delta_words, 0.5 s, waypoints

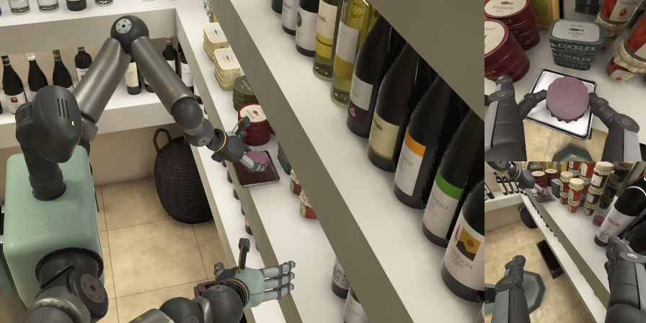R 39 951 759, 27 57 78, 96 -12 -24, 126, tips 0 -75 145, 23 74 147, 0 74 147, -23 74 147. L 49 1089 1281, 62 69 37, 47 6 -88, 61, tips 0 44 145, 23 -87 141, 0 -35 146, -23 -87 141. Camera 1148, 1 65 76, 100 -2 0

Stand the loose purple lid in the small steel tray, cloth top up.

R away 1 tipaway 0 L left 5 down 5 away 19 tipaway 0 close 14t500485498i500499500m500520496r500499500
